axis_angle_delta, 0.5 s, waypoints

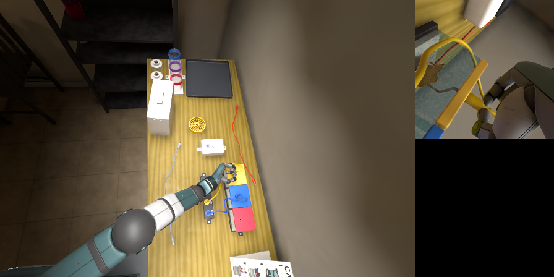R 459 -657 932, -7 -98 -17, 100 -7 0, 0, tips 17 38 105, 19 52 107, 6 45 63. Base. Camera 256 -380 1818, 39 -15 -91, -5 -99 14

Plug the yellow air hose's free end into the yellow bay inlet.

position: 0.0 0.0 0.0; rotation: 0.83 0.53 0.14 0.3; gripper: 1.4; thumb: 0.0 -1.2 0.3; index: -0.3 1.6 0.1; middle: 0.0 -0.1 0.6
base: 0.0 0.0 0.0
